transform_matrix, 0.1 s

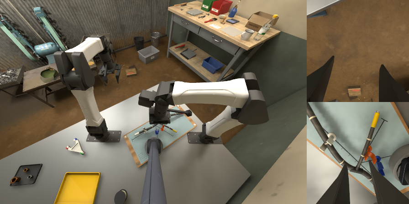R 128 -64 101, -2 6 -100, -100 -8 1, 36. L 398 293 110, -2 1 -100, 0 100 1, 75. Camera -91 1 631, 54 1 -84, 2 -100 0
right matrix: 0.081 -0.997 -0.019 0.128 -0.995 -0.082 0.062 -0.064 -0.064 0.013 -0.998 0.101; gripper: 0.036
left matrix: -1.000 -0.002 -0.018 0.398 -0.002 1.000 0.005 0.293 0.018 0.005 -1.000 0.110; gripper: 0.075

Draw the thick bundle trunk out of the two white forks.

right matrix: 0.224 -0.974 -0.023 0.133 -0.973 -0.225 0.045 -0.056 -0.049 0.012 -0.999 0.102
left matrix: -1.000 -0.001 -0.018 0.398 -0.001 1.000 0.005 0.293 0.018 0.005 -1.000 0.110
